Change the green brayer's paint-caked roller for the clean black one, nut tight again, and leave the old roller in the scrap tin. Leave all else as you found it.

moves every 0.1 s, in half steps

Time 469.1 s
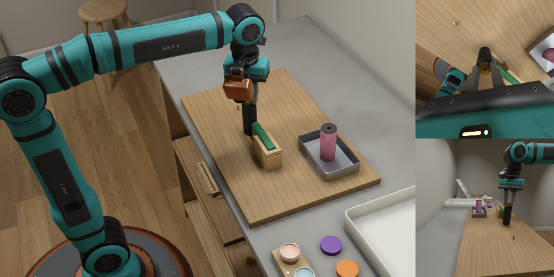C541 R508720545500600500592500461025

R498498501500598500500
R500498500500566500510
R499498498500532500500
hold
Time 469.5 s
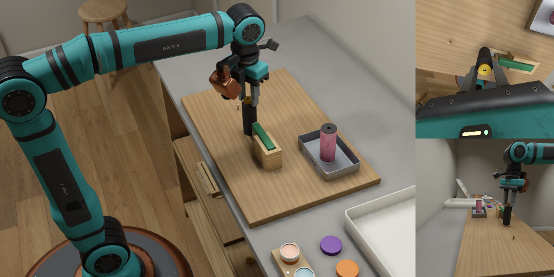C541 R508720545500600500570500429035

hold
R497498500500492500500
R497498500500454500500
R497498500500410500500
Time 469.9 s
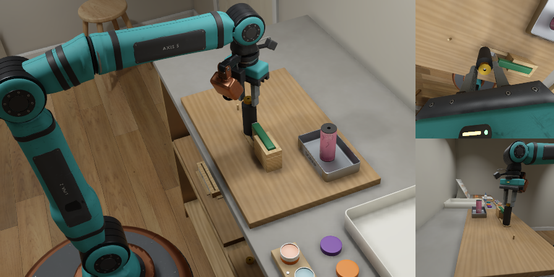C541 R508720545500600500580500440035

R499498498500378500500
R499498498500368500500
R498498501499366498500
R498496500500366498500
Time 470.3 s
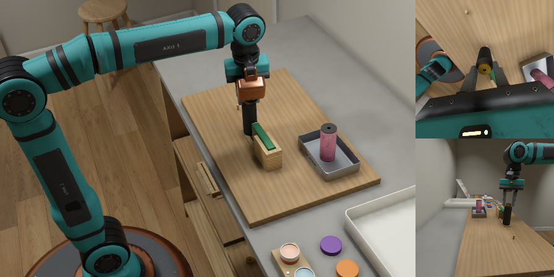C541 R508720545500600500598500518035

R498496500500368498500
R498498499500368500500
R498498499500368500500
R497498500500366500500
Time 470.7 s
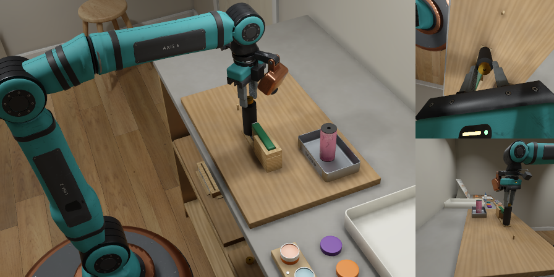C541 R508719545500600500553500585035

R497498500500366500500
R497498499500366500500
R498498499500368500500
R498498498502368500500
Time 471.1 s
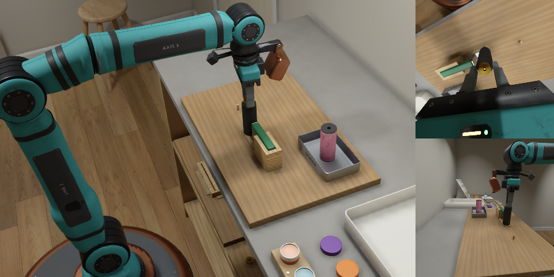C541 R508719545500600499472501596035

R498498498502368500500
R498498499500368500500
R498498499500366500500
R497498500500366500500
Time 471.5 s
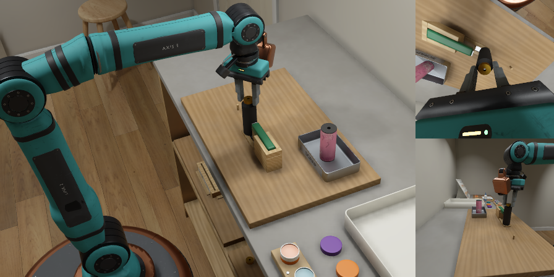C541 R508720545500600500410500544035

R499498498500366500500
R498496501500368500500
R498496500500368500500
R498498500500368500500
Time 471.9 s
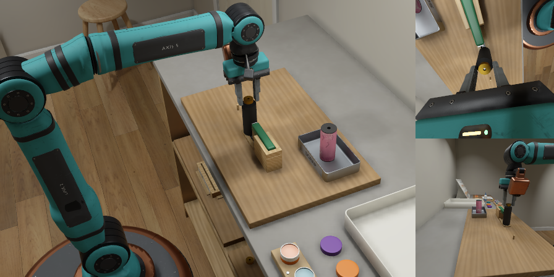C541 R508719545500600500407500463035

R498498499500366500500
R498498499499366502500
R498498499499368502500
R499498498500376500500
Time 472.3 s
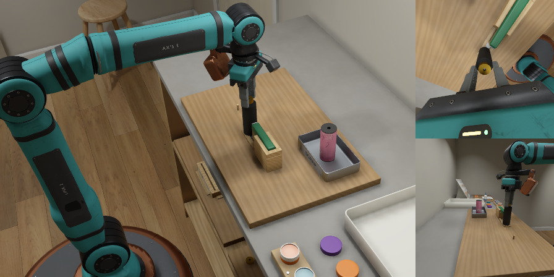C541 R508719545500600500465500406035

R499498498500414500500
R498498501500458500500
R498498500
R498498500500498500465
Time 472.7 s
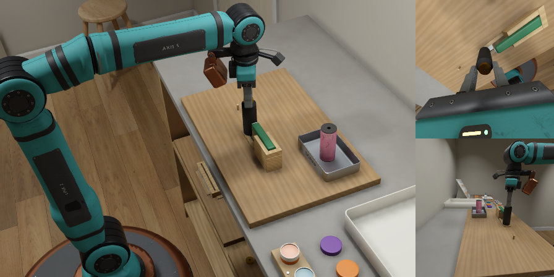C541 R508719545500600500493500400035

R498498498500500500500
hold
hold
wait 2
R498498500500546500500
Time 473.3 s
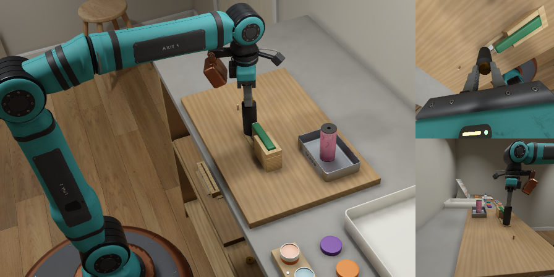C541 R508719545500600500493500400026

R498498500500592500500
R498498500500624500500
R497498499500628500500
R497498499500630500500
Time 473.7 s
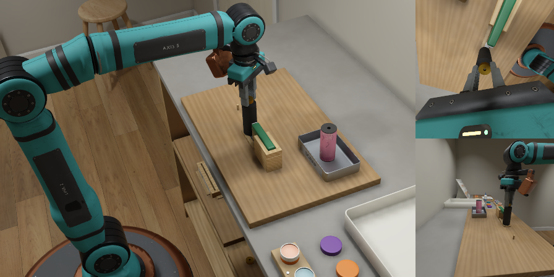C541 R508719545500600500434500425026

R497498500500630500500
R498498499500630500500
R498498499500630500500
R498498500500630500500
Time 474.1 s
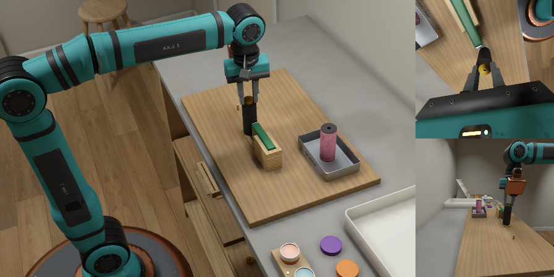C541 R508719545500600500400500497026

R498498500500630498500
R498498498500630498500
R497498499499630498500
R497498499500630500500
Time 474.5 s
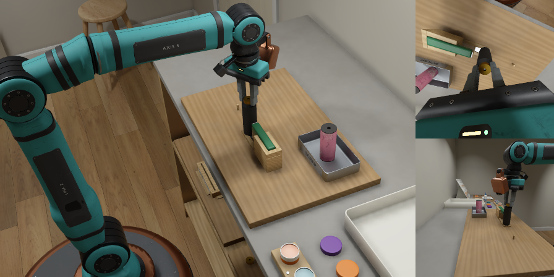C541 R508720545500600500429500571026

R497498500500630500500
R498498499500630500500
R498498499500630500500
R498498500500630500500
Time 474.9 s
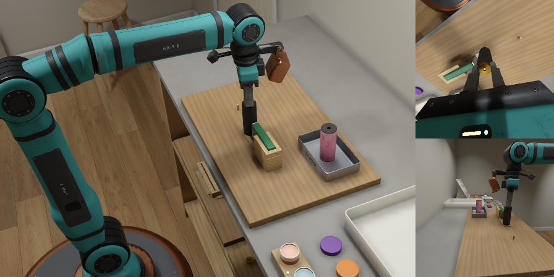C541 R508720545500600500503500600026

R498498500500630500500
R498498500500630500500
R497498499500630500500
R497498500500630500500
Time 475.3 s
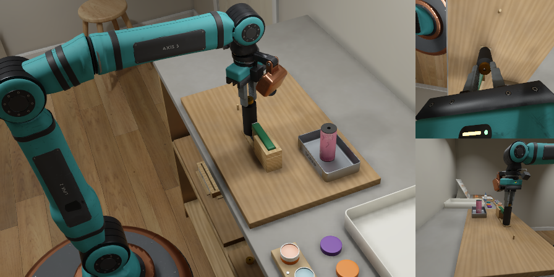C541 R508720545500600500575500566026

R498498499500630500500
R498498499500630500500
R498498499500630500500
R498498500500630500500
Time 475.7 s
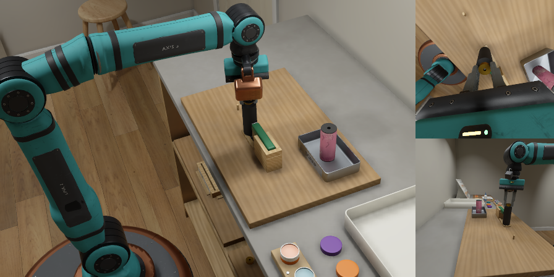C541 R508720545500600500600500490026

R498498500500626500500
R498498501500598500500
R497498499500566500510
R499498498500532500509
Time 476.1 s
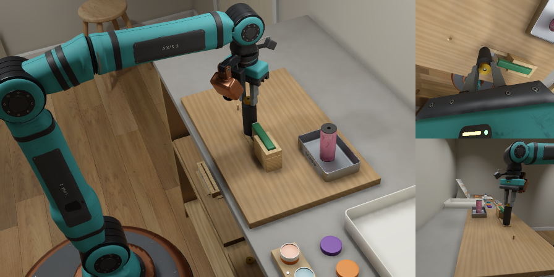C541 R508720545500600500574500432036

R499498499
hold
R497498500500492500500
R497498500500454500500
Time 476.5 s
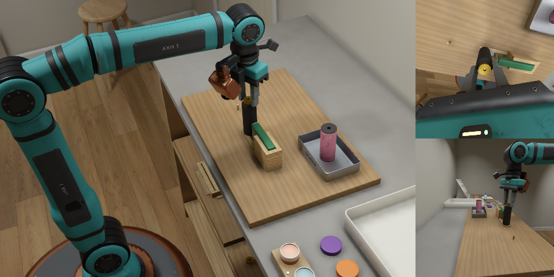C541 R508720545500600500570500429035

R497498500500410500500
R499498498500378500500
R499498498500368500500
R497498499500366500500
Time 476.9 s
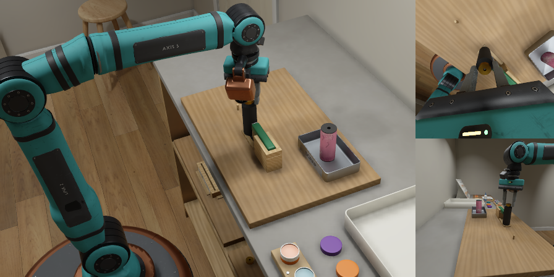C541 R508720545500600500599500486035

R498498500500366500500
R498498500500366500500
R498498499500368500500
R498498499500368500500
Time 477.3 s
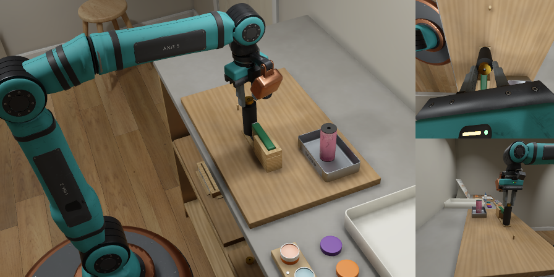C541 R508720545500600500576500565035

R497498500501368498500
R497498500502366499500
R497498499502366499500
R498496499500368500500
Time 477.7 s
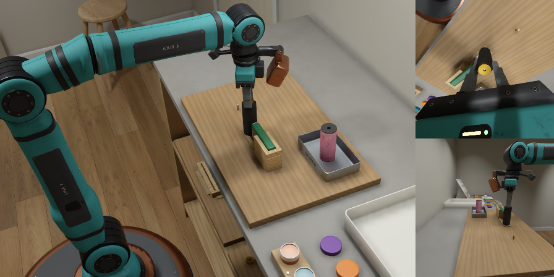C541 R508720545500600500503500600035

R498498498500368500500
R498498500500368500500
R498498499500366500500
R498498499500366500500
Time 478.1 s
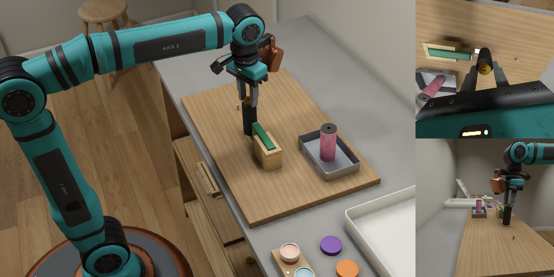C541 R508720545500600500428500570035

R499498499500366500500
R499498498500368500500
R498498501500368500500
R498498500500368500500
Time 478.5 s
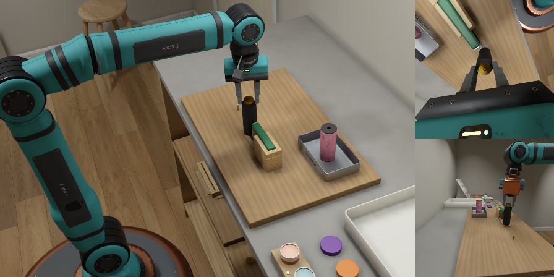C541 R508720545500600500400500493035

R498498500500366500500
R498496499499366502500
R498496499499368502500
R498498499500368500500
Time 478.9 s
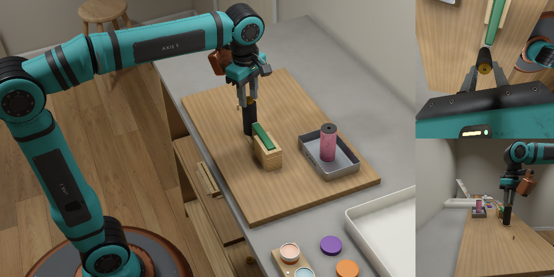C541 R508720545500600500438500421035

R499498498500376500500
R497498499500414500500
R498498501500458500500
R498498500500488500500
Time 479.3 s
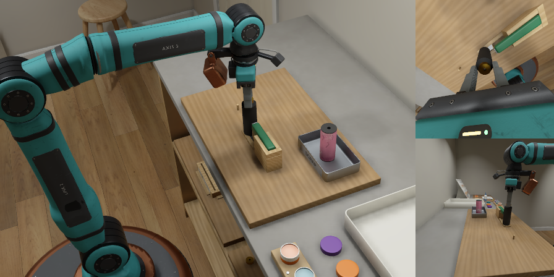C541 R508720545500600500492500400035

R498498500500498500465
hold
hold
hold
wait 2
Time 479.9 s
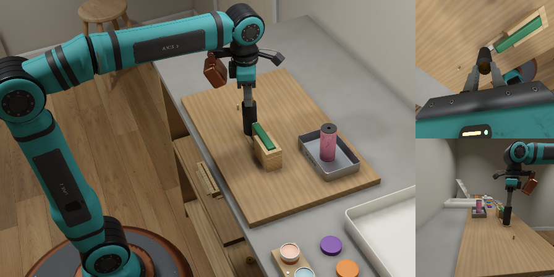C541 R508720545500600500493500400026

R498498498500546500500
R498498498500592500500
R498498498500624500500
R497498499500628500500
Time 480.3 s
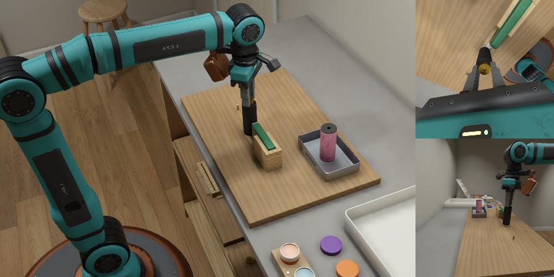C541 R508720545500600500451500413026

R497498499500630500500
R497498500500630500500
R498498499500630500500
R498498499500630500500
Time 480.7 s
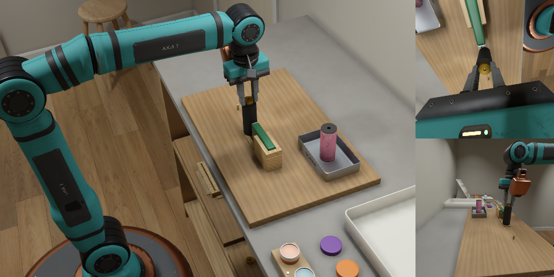C541 R508720545500600500403500476026

R498498500500630500500
R498498500500630500500
R498498498500630500500
R497498499500630500500
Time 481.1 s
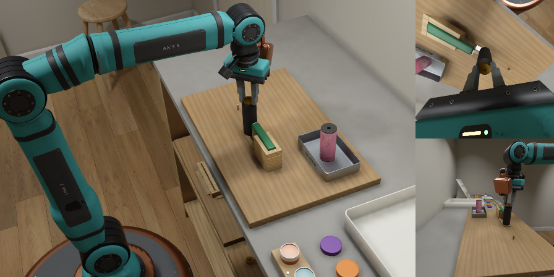C541 R508720545500600500416500555026

R497498499502630499500
R497498500501630499500
R497498501500630500500
R498498499500630500500
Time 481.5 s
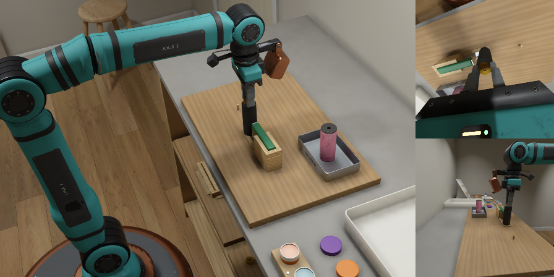C541 R508720545500600500483500598026

R498498500500630500500
R498498500500630500500
R498498500500630500500
R498498501500630500500
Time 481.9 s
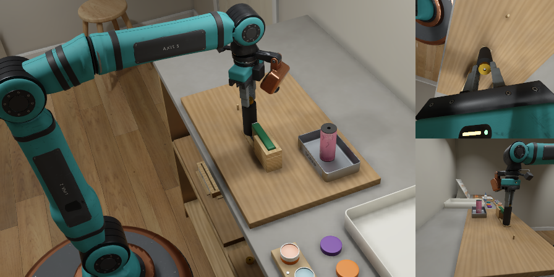C541 R508720545500600500560500580026

R497498500500630500500
R497498500500630500500
R498498499500632500500
R498498499500632500500
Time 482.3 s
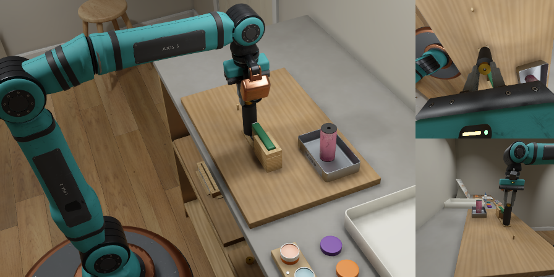C541 R508720545500600500599500511026

R498498500500630500500
R498498500500624500500
R498498501500598500500
R499498498500566500510
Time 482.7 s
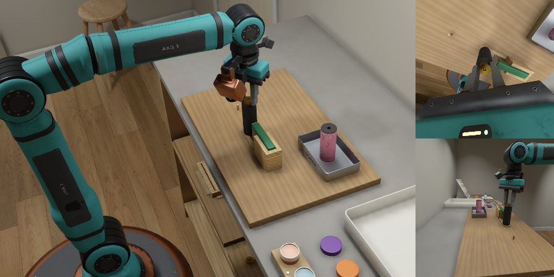C541 R508720545500600500579500439026

R499498498500532500509
hold
R497498500500502500500
R497498500500492500500
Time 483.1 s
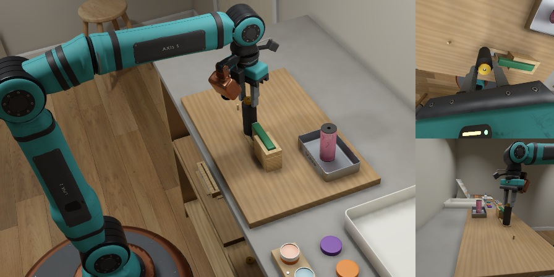C541 R508720545500600500570500428035

R497498500500454500500
R499498499500410500500
R499498498500378500500
R497498499500368500500
